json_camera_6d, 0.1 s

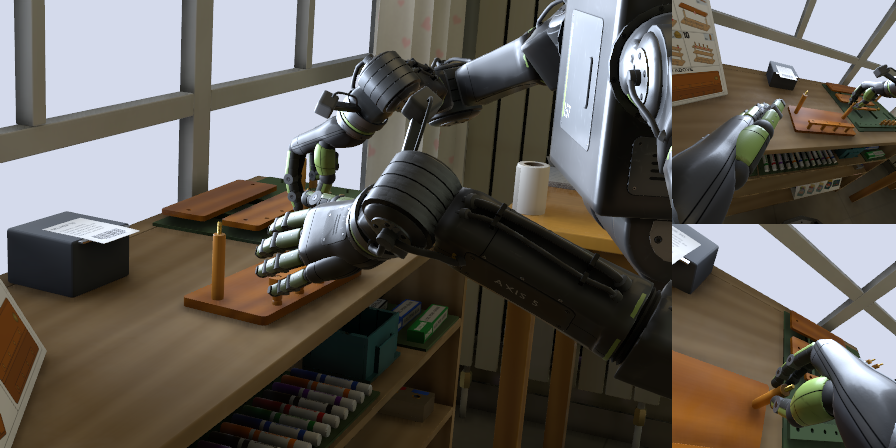R -38 -29 1549, -11 95 30, -75 -27 60, 8, tips 15 36 125, 25 58 125, 6 60 126, -10 42 56, -22 41 51. L 31 34 1090, 32 38 87, 92 8 -38, 29, tips 56 -104 74, 27 -143 97, 4 -153 102, -18 -145 97, -39 -122 87. Base. Camera 469, 6 -96 -26
{"right": {"position": [-0.038, -0.029, 1.549], "rotation": [-0.655, 0.160, -0.739, -0.748, -0.274, 0.604], "gripper": 0.008, "thumb": [0.015, 0.036, 0.125], "index": [0.025, 0.058, 0.125], "middle": [0.006, 0.060, 0.126], "ring": [-0.010, 0.042, 0.056], "little": [-0.022, 0.041, 0.051]}, "left": {"position": [0.031, 0.034, 1.090], "rotation": [0.216, -0.919, 0.329, 0.923, 0.083, -0.375], "gripper": 0.029, "thumb": [0.056, -0.104, 0.074], "index": [0.027, -0.143, 0.097], "middle": [0.004, -0.153, 0.102], "ring": [-0.018, -0.145, 0.097], "little": [-0.039, -0.122, 0.087]}, "base": [0.000, 0.000, 0.000]}

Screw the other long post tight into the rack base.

{"right": {"position": [-0.039, -0.029, 1.550], "rotation": [-0.393, 0.222, -0.892, -0.913, -0.209, 0.350], "gripper": 0.015, "thumb": [0.015, 0.031, 0.125], "index": [0.025, 0.063, 0.125], "middle": [0.007, 0.065, 0.126], "ring": [-0.011, 0.043, 0.056], "little": [-0.021, 0.040, 0.052]}, "left": {"position": [0.031, 0.034, 1.090], "rotation": [0.217, -0.919, 0.329, 0.923, 0.084, -0.375], "gripper": 0.029, "thumb": [0.056, -0.104, 0.075], "index": [0.027, -0.142, 0.098], "middle": [0.004, -0.154, 0.102], "ring": [-0.018, -0.145, 0.097], "little": [-0.040, -0.124, 0.084]}, "base": [0.000, 0.000, 0.001]}
